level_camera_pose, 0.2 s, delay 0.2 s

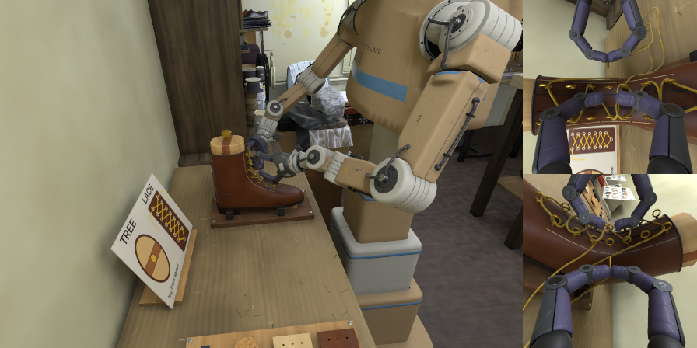R -62 493 890, -28 18 -94, -48 -88 -3, 0, tips 0 -7 131, 0 7 131. L -37 484 838, -76 40 51, 49 87 4, 13, tips 0 15 130, 0 -14 131. Base. Camera 642, -2 51 86, 100 5 0
R484623473472518406452412497000t500500500i500500500 L491621459424540551549587504013t500500500i500500500 B500500500

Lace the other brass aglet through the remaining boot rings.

R485623470472519406452412496000t500504497i500492496 L488622461423540551548588504012t500499501
